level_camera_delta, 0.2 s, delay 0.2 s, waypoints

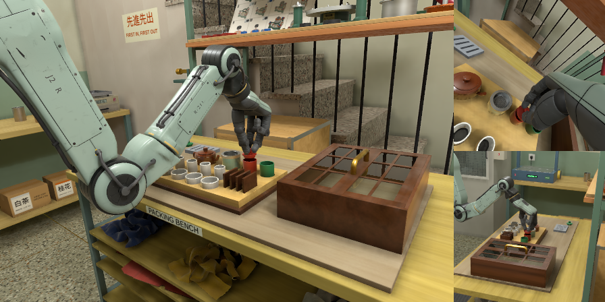R 49 238 817, 0 100 0, 63 0 78, 3, tips 19 42 148, 31 66 150, 8 63 149, -13 51 67. Base. Camera 351, -2 29 96, 100 5 0

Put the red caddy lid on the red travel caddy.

R499501501499498500497t502508498i498495498m501499498r500499500 B500500500
